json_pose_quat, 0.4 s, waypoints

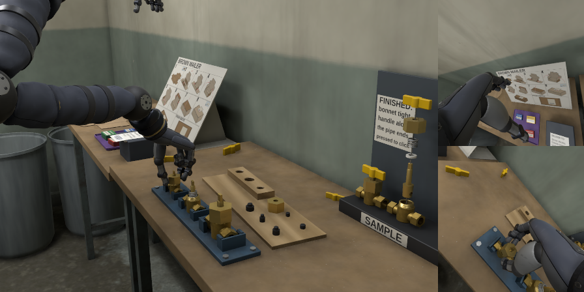R 224 -402 52, -1 0 -100, 95 -30 -1, 32, tips 15 23 124, 24 70 125, 7 70 125, -10 40 61, -22 40 56. L 580 -94 428, 0 0 -100, -100 0 0, 96, tips 15 12 123, 21 -106 124, 4 -106 125, -13 -107 122, -28 -104 102. Base. Camera -624 -1000 448, 83 47 -30, 48 -88 -3
{"right": {"position": [0.224, -0.402, 0.052], "rotation": [0.002, -0.805, -0.593, 0.006], "gripper": 0.032, "thumb": [0.015, 0.023, 0.124], "index": [0.024, 0.070, 0.125], "middle": [0.007, 0.070, 0.125], "ring": [-0.010, 0.040, 0.061], "little": [-0.022, 0.040, 0.056]}, "left": {"position": [0.580, -0.094, 0.428], "rotation": [0.000, 0.707, -0.707, 0.000], "gripper": 0.096, "thumb": [0.015, 0.012, 0.123], "index": [0.021, -0.106, 0.124], "middle": [0.004, -0.106, 0.125], "ring": [-0.013, -0.107, 0.122], "little": [-0.028, -0.104, 0.102]}, "base": [0.000, 0.000, 0.000]}

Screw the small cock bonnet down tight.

{"right": {"position": [0.224, -0.403, 0.054], "rotation": [0.001, -0.533, -0.846, 0.000], "thumb": [0.014, 0.023, 0.124], "ring": [-0.010, 0.040, 0.064], "little": [-0.021, 0.039, 0.059]}, "left": {"position": [0.580, -0.094, 0.427]}}
